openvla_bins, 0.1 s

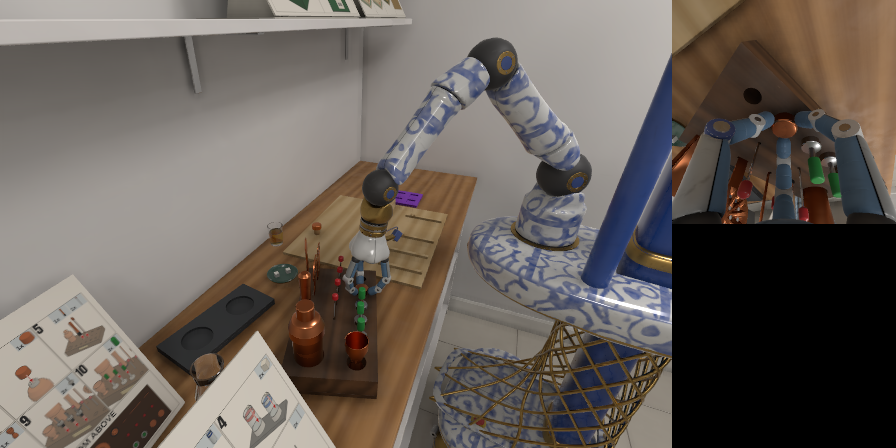R 62 147 849, -11 88 46, 18 47 -87, 29, tips 0 -22 146, 19 12 146, -21 11 146. Base. Camera 616, -1 -87 -49

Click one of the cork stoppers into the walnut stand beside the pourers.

128 128 128 128 128 128 60 128 127 128 128 128 128 128 128 128 128 128 128
